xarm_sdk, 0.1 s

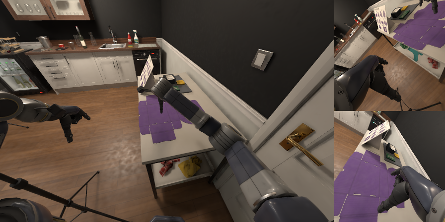R 655 56 191, 17 3 -98, 98 -8 17, 72, tips 15 -12 123, 15 106 124, 6 44 74, -10 40 67, -21 39 60. L 407 382 240, 0 0 -100, -100 0 0, 72, tips 15 12 123, 15 -106 124, 6 -43 74, -10 -40 66, -21 -39 60. Base. Head 3 40. Camera 119 6 592, 76 4 -65, 5 -100 0
right.set_servo_cartesian([654.8, 56.0, 191.1, 170.3, -2.3, 85.8])
right.set_gripper_position(637)
right.move_thumb(15.1, -12.3, 123.0)
right.move_index(15.4, 105.5, 123.8)
right.move_middle(5.9, 43.7, 74.2)
right.move_ring(-9.6, 40.3, 66.6)
right.move_little(-21.2, 38.9, 59.8)
left.set_servo_cartesian([407.4, 381.8, 239.7, 179.8, -0.2, -90.0])
left.set_gripper_position(635)
left.move_thumb(15.2, 12.3, 123.0)
left.move_index(15.4, -105.6, 123.8)
left.move_middle(6.1, -43.3, 74.3)
left.move_ring(-10.1, -40.0, 66.4)
left.move_little(-21.1, -39.1, 60.1)
base.move(0.0, 0.0, 0.0)
head.move(2.9, 40.1)

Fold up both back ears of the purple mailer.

right.set_servo_cartesian([652.9, 33.6, 148.2, 174.8, -1.5, 82.7])
right.move_thumb(14.9, -12.0, 123.1)
right.move_index(15.6, 105.6, 124.2)
right.move_middle(5.8, 42.9, 74.7)
right.move_ring(-10.0, 39.7, 66.4)
right.move_little(-20.8, 38.7, 60.1)
left.set_servo_cartesian([407.3, 381.7, 239.5, 179.9, -0.1, -90.0])
left.set_gripper_position(637)
left.move_thumb(15.1, 12.0, 123.1)
left.move_index(15.6, -105.7, 124.2)
left.move_middle(5.7, -43.0, 75.0)
left.move_ring(-10.3, -40.4, 66.9)
left.move_little(-21.7, -39.6, 60.4)
head.move(2.8, 40.1)
